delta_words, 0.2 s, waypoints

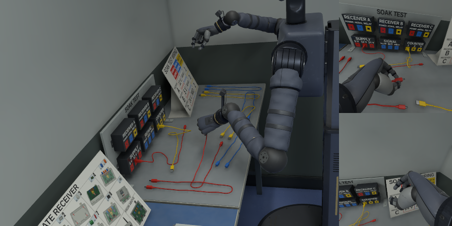R 53 569 1921, -55 75 -37, -73 -21 65, 13, tips 15 27 124, 15 66 126, 6 44 74, -10 40 66, -21 39 60. L 43 843 1572, 1 74 67, 100 0 -2, 1, tips 15 -35 123, 16 -57 124, 7 -45 62, -10 -43 55, -22 -42 51. Base. Camera 953, -6 43 90, 99 15 0

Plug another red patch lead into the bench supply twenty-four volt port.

R right 0 open 1t500500500i499500500m500500500r500500499l500501500 L left 23 up 19 near 12 ccw 10 close 1t503481493i504519492m500500500r500500500l500500500 B500500500
